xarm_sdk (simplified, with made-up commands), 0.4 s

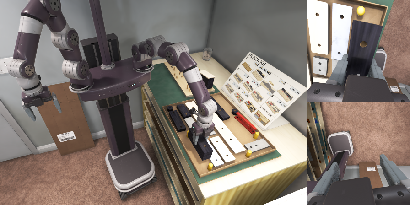R 249 -371 350, 0 0 -100, 0 -100 0, 94. L 573 252 135, 0 0 -100, -17 -99 0, 47. Base. Camera 989 -221 919, -67 34 -66, 47 88 -2
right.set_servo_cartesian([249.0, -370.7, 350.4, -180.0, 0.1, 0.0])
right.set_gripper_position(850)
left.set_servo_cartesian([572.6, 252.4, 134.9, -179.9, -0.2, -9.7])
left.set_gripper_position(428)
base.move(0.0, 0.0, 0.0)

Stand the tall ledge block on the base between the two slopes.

right.set_servo_cartesian([249.8, -370.6, 350.3, -180.0, 0.1, 0.0])
left.set_servo_cartesian([573.5, 253.1, 142.1, -179.9, -0.1, -9.7])
left.set_gripper_position(334)
base.move(-0.1, 0.0, 0.0)
